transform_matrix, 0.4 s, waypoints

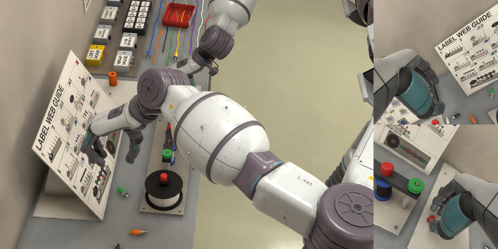R 564 -187 904, 0 1 -100, 100 -1 0, 18, tips 22 41 151, 33 79 154, 9 78 153. L 658 339 1164, 0 0 -100, -100 0 0, 44, tips 21 -26 153, 30 -90 155, 6 -90 154. Base. Camera 438 1240 2088, 5 -74 -67, -100 -8 2
right matrix: 0.010 1.000 -0.002 0.564 1.000 -0.010 0.007 -0.187 0.007 -0.002 -1.000 0.904; gripper: 0.018; thumb: 0.022 0.041 0.151; index: 0.033 0.079 0.154; middle: 0.009 0.078 0.153
left matrix: -0.001 -1.000 -0.002 0.658 -1.000 0.001 0.002 0.339 -0.002 0.002 -1.000 1.164; gripper: 0.044; thumb: 0.021 -0.026 0.153; index: 0.030 -0.090 0.155; middle: 0.006 -0.090 0.154
base: 0.000 0.000 0.000

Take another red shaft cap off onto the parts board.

right matrix: 0.010 1.000 -0.003 0.562 1.000 -0.010 0.006 -0.167 0.006 -0.003 -1.000 0.977; gripper: 0.028; thumb: 0.021 0.034 0.153; index: 0.034 0.082 0.155; middle: 0.009 0.082 0.155
left matrix: -0.001 -1.000 -0.003 0.657 -1.000 0.001 0.002 0.339 -0.002 0.003 -1.000 1.164
